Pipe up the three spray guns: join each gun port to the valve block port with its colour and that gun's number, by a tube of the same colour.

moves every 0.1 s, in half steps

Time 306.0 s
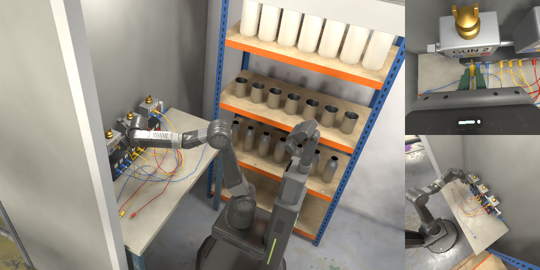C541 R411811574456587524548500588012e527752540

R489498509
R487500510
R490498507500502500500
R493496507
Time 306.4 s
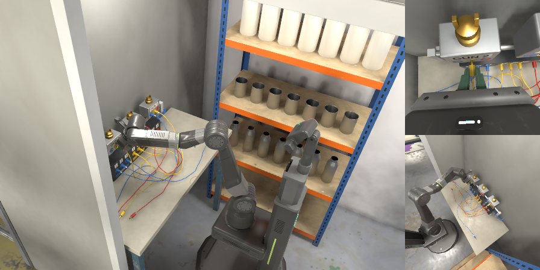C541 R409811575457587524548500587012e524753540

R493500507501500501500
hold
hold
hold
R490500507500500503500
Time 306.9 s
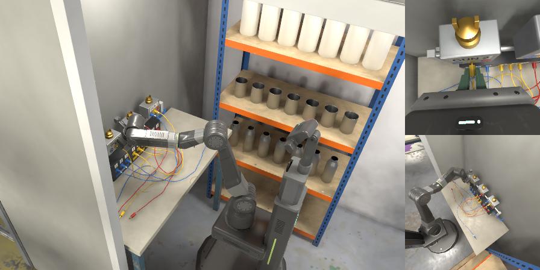C541 R408811576456587524548500588012e523754541

R480500511501500504500
R476502516503500506500
R472502517504500507500
R472502517
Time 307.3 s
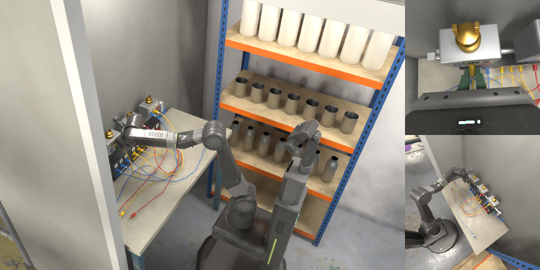C541 R406811577456586524548500588012e521755541

R473502516
hold
hold
hold
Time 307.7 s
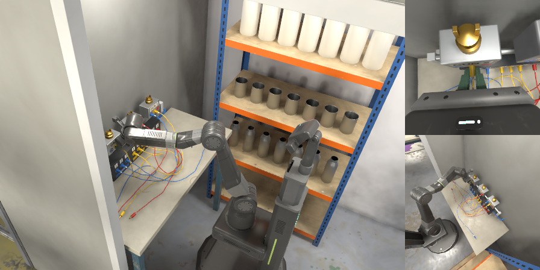C541 R406811577457587524548500588012e520755541

R490500507501500504500
R503498500500500503500
R507498499500500500500
R508498497
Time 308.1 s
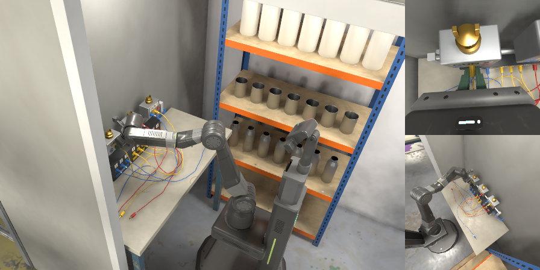C541 R406811577456587524548500588012e521754541

hold
hold
R506498500500500500512
hold
hold
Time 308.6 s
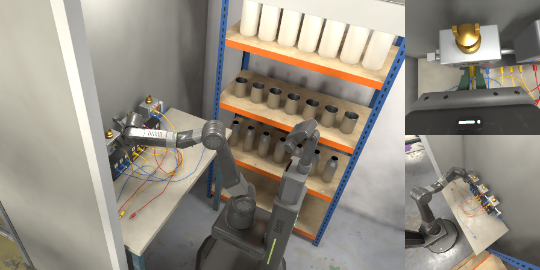C541 R406811577456586524548500588012e521754541

hold
R504498499
hold
hold
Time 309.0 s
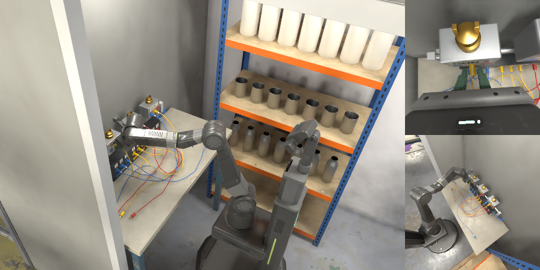C541 R406811577456587524548500588024e522754541

hold
hold
R510486496
R518474490
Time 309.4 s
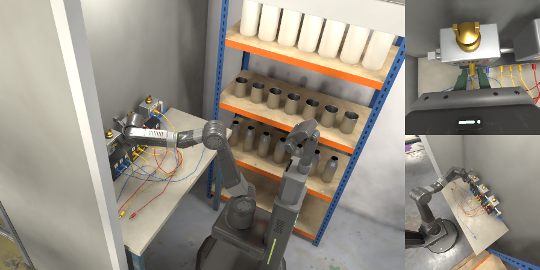C541 R407810576456587524548500588024e522754541

R534462474500492500500
R545462460500484497500
R549474450500474497500
R544498442500466497500
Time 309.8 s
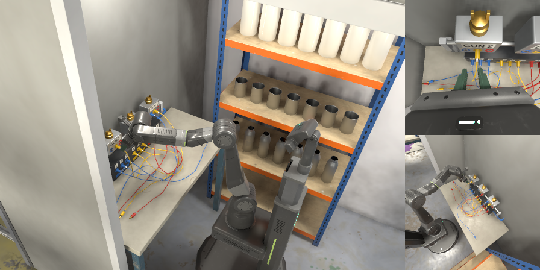C541 R416804567454587518534499594024e532750539

R538514439501462496500
R534522438501462496500
R531530438500462497500
R527534439499462496500
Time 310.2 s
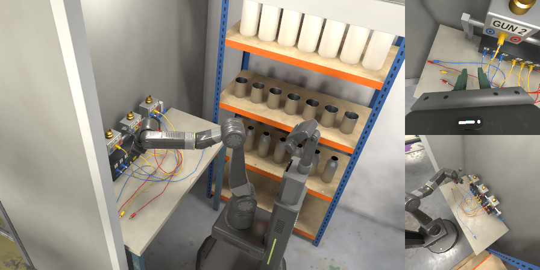C541 R423810554453588505506498600024e541748537

R522536441500462494500
R520540441501462496500
R518542442500464497500
R517544443499464496500
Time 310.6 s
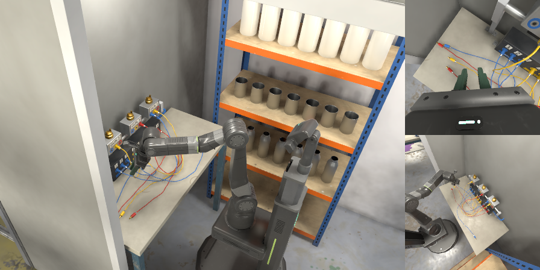C541 R427819541456590493478497598024e543747536

R514548446500462494500
R508550446501462496500
R507550448501462496500
R507550450500462497500
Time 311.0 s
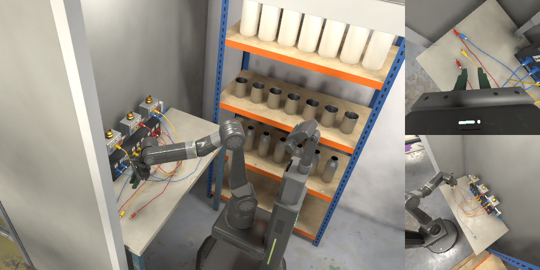C541 R429828530462591484454497589024e540748535

R505552452499462496500
R503556455500462494500
R500558458501462496500
R501558459500464497500
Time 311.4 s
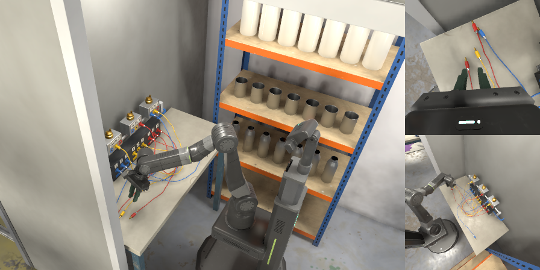C541 R429842519473592473428499570024e532750533

R504552465500472497500
R504546473500482497500
R504532482
R503518492500498500500
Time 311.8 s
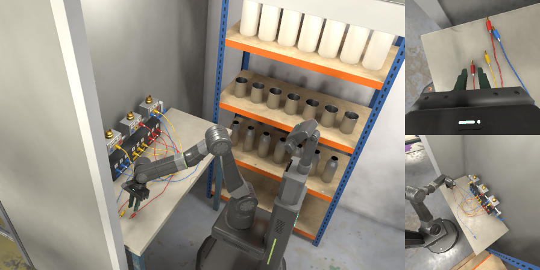C541 R430851513478593470421500561024e525753531

R503506497
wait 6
R501498501
hold
hold
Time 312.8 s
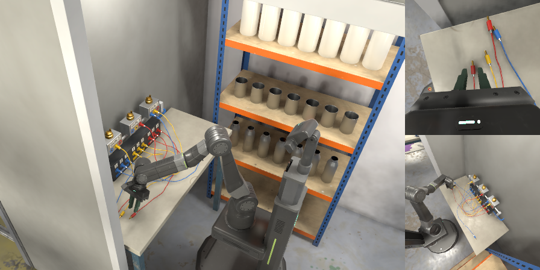C541 R430852513478593471421500561024e525753530

R501508501
R501520501
R501532501500498500500
R501540501
